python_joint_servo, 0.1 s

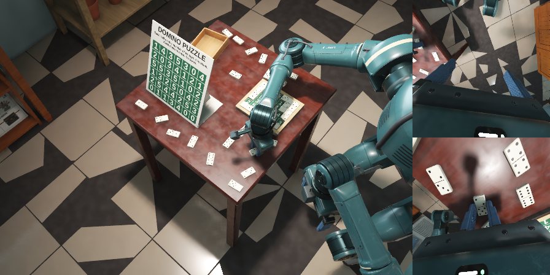R joints 62 40 -70 102 -110 95 42, 450 -172 737, 0 0 -100, 27 -96 0, 23. L joints 90 35 -65 110 -81 113 -103, 395 131 960, 0 0 -100, 0 100 0, 110. Torso joints 261. Base. Camera 690 407 1879, -6 -50 -86, -98 18 -4
right.servo_j([1.080, 0.695, -1.221, 1.778, -1.927, 1.666, 0.730])
right.gripper.move(0.023)
left.servo_j([1.579, 0.618, -1.140, 1.922, -1.405, 1.975, -1.802])
left.gripper.move(0.110)
torso.move(0.261)
base.move(0.000, 0.000, 0.000)

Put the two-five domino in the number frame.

right.servo_j([1.089, 0.696, -1.215, 1.784, -1.918, 1.678, 0.734])
right.gripper.move(0.016)
